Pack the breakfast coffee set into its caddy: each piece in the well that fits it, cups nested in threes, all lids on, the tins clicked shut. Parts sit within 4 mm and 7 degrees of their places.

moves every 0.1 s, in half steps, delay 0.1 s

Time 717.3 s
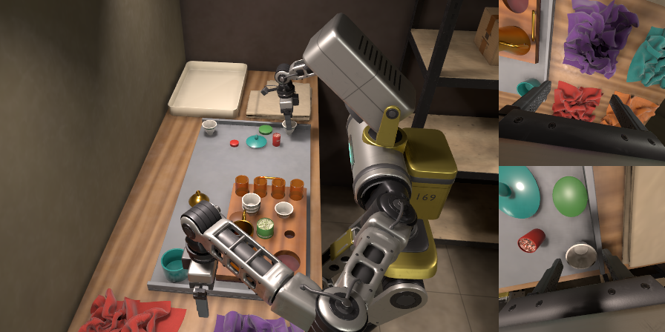C540 R541750612515599499510500599074e597668593 L479704389500600500490500401110e536661345

R502510499
hold
hold
R500500500500500500477
hold
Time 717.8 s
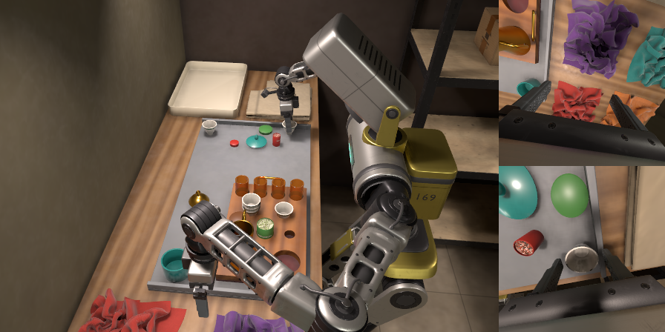C540 R542752612515599499510500599074e596668593 L479704389500600500490500401110e536661345

hold
hold
R499490496
R498474488
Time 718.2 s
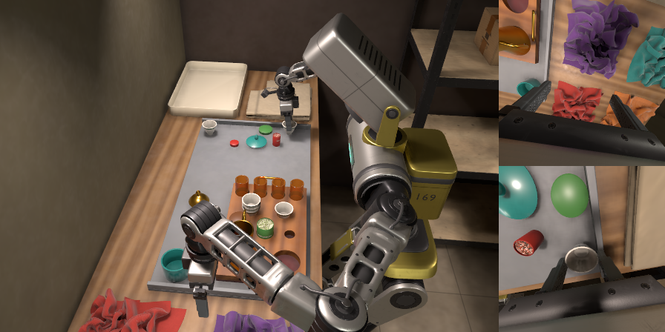C540 R542752612515599499510500599056e596668593 L479704389500600500490500401110e536661345

R496460468
R492454435
R491458413
R490464402
